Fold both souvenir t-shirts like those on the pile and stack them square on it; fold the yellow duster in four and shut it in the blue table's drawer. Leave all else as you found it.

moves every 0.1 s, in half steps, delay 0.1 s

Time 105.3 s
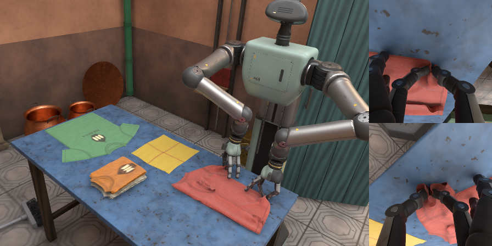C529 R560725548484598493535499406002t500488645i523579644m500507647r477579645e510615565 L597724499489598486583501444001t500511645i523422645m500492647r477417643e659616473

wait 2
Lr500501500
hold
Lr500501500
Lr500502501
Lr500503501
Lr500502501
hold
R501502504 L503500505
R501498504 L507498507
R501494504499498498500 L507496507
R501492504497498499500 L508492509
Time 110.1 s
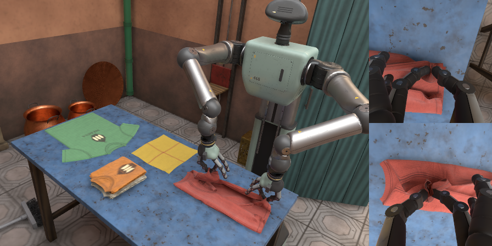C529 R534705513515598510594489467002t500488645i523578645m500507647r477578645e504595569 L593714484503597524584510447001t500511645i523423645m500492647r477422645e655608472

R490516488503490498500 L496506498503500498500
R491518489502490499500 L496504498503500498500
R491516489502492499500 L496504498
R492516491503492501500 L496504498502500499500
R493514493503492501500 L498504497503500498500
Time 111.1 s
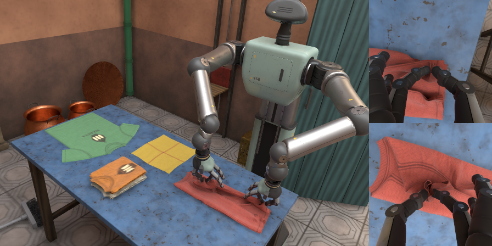C529 R530713506515597518597488481002t500488645i523578645m500507647r477578645e515602560 L591717481505595530585511448001t500511645i523423645m500492647r477422645e650610473

R501498504
R501498504
R504494509500504500500 L503496505498500501500
R507488514497508499500 L504494507497500502500
R508484519496510501500 L504492509497500502500
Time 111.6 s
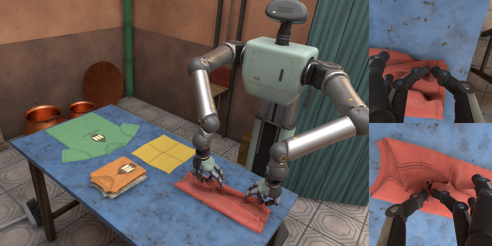C529 R530713507515597518597489480002t500488645i523578645m500507647r477578645e514602561 L591717482505596529585511448001t500511645i523423645m500492647r477422645e651610473

R509482521497510502500 L505490511497500502500
R512482521497510502500 L505490511494502502500
R513482523496512501500 L505492511494502502500
R512482526496514501500 L506492513495500503500
R515484526497514502500 L507492514495500503500
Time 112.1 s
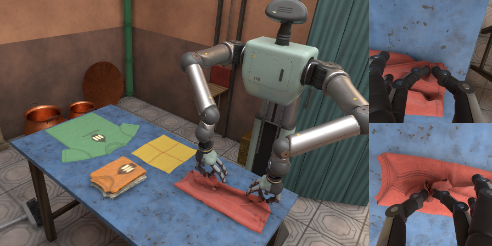C529 R533709512515598512595489470002t500488645i523578645m500507647r477578645e506599567 L592715484503597525584511447001t500511645i523423645m500492647r477422645e654609472

R517484530495514503500 L510492515494500502500
R518486531495514503500 L510494515494500502500
R519488533494516502500e474490526 L510496515492500503500
R520490537493520504500e477494527 L508496516492500503500
R521490539493520504500e479500526 L509496518493500504500e514496500
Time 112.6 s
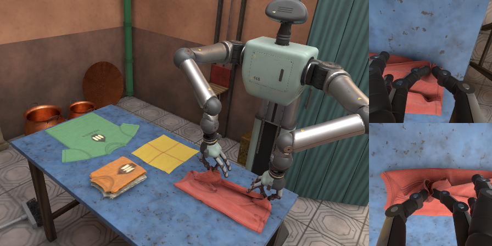C529 R538705519514599505590490458002t500488645i523578645m500507647r477578645e498596575 L595714487501598519584510446001t500511645i523423645m500492647r477422645e659608472

R524492540493520504500 L510496519492500505500
R525492541493522504500 L512496518491500504500
R524496544494522506500 L513498520491500504500
R525496541494520506500 L510498519491502504500
R525500541494520506500 L510500519491500504500
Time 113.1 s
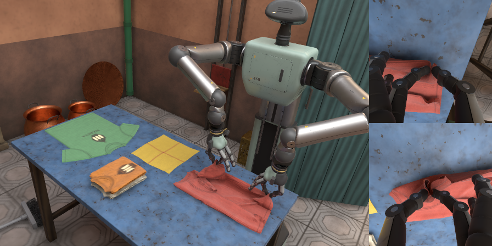C529 R544703529509600496580491441002t500488645i523578645m500507647r477578645e493597582 L597713491497599512583509446001t500511645i523423645m500492647r477422645e664608473

R522508541496520505500 L511502517491500504500
R521516539496518505500 L512504518492500503500
R521520536497518507500e510510486 L512506518492500503500
R520520535499518506500e512512482 L511506517491500504500
R516516528498514504500 L508504512493500504500
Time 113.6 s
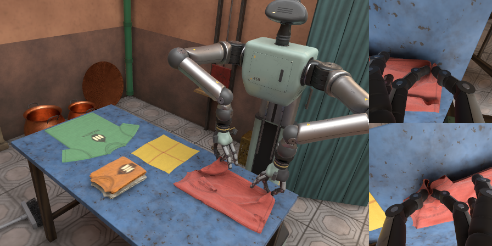C529 R550706539502600491568492427002t500488645i523578645m500507647r477578645e493600581 L600714496493600503583507445001t500511645i523423645m500492647r477422645e668609473

R513514523498512504500 L504502509495500503500
R508512519499508503500 L504504509
R506508513500504500500 L504502509498500501500
R505508511500504500500 L503502508498500501500
R504506509500502500500
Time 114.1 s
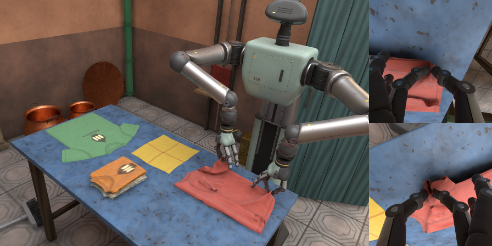C529 R553710544499599490561493421001t500488645i523578645m500507647r477578645e494603579 L602716498491600499583507445001t500511645i523423645m500492647r477422645e669610473

R502502506501496497500 L501500502502500499500
R496496498502490496500 L499498498503500498500
R486488485502482496500 L494496494507500496500
R478482474503478493500 L491494489508500495500
R472480465503476493500 L487492484511500495500
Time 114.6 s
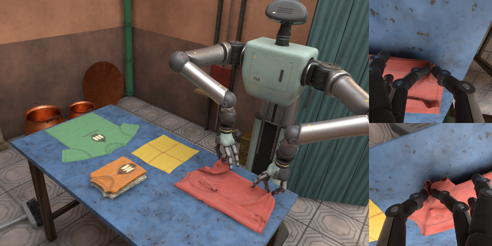C529 R552710544501600491566493425001t500488645i523578645m500507647r477578645e493603581 L602716497492600502583507445001t500511645i523423645m500492647r477422645e668610473

R470482462503476493500 L487492484511500495500
R470486462506476494500 L489494483511500495500
R472494465506476494500e506486494 L490496485510500493500
R476498468506476494500 L491498487508500495500e476490497
R476498468507476496500 L490498488509500496500e472492497
